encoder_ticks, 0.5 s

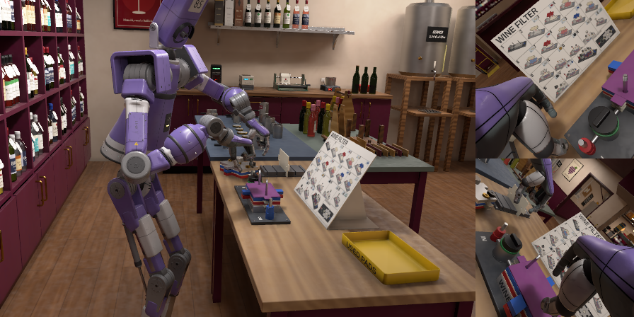R joints 20 29 -26 134 35 -68 -13, 375 -45 171, 28 12 -95, 54 80 26, 24, tips 15 19 124, 15 74 125, 6 43 74, -10 40 66. L joints 47 65 -53 139 34 -81 72, 363 200 168, -8 -6 -100, -99 -9 9, 24, tips 15 -20 124, 15 -74 125, 6 -44 74, -10 -40 66. Torso joints 507. Base. Camera 758 -1631 618, -24 94 -25, 96 26 4
2273,2382,1757,3577,2442,1276,1905,24,15,19,124,15,74,125,6,43,74,-10,40,66,2584,2790,1450,3625,2432,1125,2871,24,15,-20,124,15,-74,125,6,-44,74,-10,-40,66,507,0,0,2048

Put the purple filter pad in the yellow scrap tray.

2371,2324,1808,3446,2425,1154,2046,24,15,19,125,16,74,126,6,43,74,-10,40,66,2623,2552,1371,3578,2266,899,2999,24,15,-20,124,15,-74,125,6,-44,74,-10,-40,65,507,0,0,2048
